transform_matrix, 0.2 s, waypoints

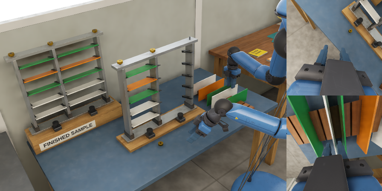R 355 -437 114, 0 1 -100, 87 -50 -1, 24. L 413 233 204, 59 3 -81, 15 -99 7, 42. Base. Camera 117 1239 1074, 39 -76 -52, -90 -42 -7
right matrix: 0.498 0.867 -0.004 0.355 0.867 -0.498 0.005 -0.437 0.003 -0.006 -1.000 0.114; gripper: 0.024
left matrix: 0.796 0.149 0.587 0.413 0.162 -0.986 0.030 0.233 0.584 0.071 -0.809 0.204; gripper: 0.042
base: 0.000 0.000 0.000

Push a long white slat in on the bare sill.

right matrix: 0.498 0.867 0.000 0.356 0.867 -0.498 0.001 -0.436 0.001 0.000 -1.000 0.101
left matrix: 0.796 0.149 0.587 0.413 0.162 -0.986 0.030 0.232 0.584 0.071 -0.809 0.204
